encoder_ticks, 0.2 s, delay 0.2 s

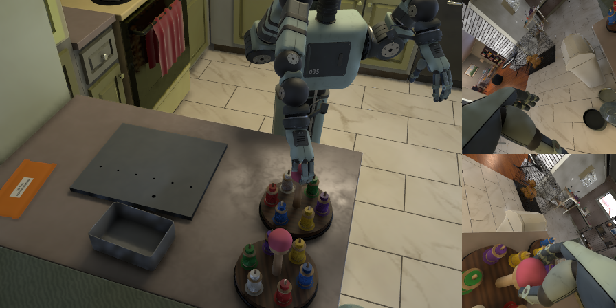R joints 147 -13 -16 92 -22 -19 10, 601 -183 151, -2 -1 -100, 100 7 -2, 43, tips 13 11 105, 21 67 105, 5 66 105, -8 36 47. L joints 169 22 49 111 67 -28 1, 446 169 280, 0 0 -100, -96 -29 0, 81, tips 13 10 103, 18 -89 104, 3 -89 105, -11 -90 102. Torso joints 716. Base. Camera 1383 -436 910, -75 7 -66, 9 100 0
3725,1901,1871,3091,1796,1833,2164,43,13,11,105,21,67,105,5,66,105,-8,36,47,3972,2302,2602,3311,2807,1733,2065,81,13,10,103,18,-89,104,3,-89,105,-11,-90,102,716,0,0,2048

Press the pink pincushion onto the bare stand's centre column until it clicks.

3727,1902,1871,3093,1795,1831,2163,47,13,9,105,21,70,105,5,69,105,-8,37,47,3975,2303,2603,3313,2808,1732,2066,81,13,10,103,18,-89,104,3,-89,105,-11,-90,102,717,0,0,2048
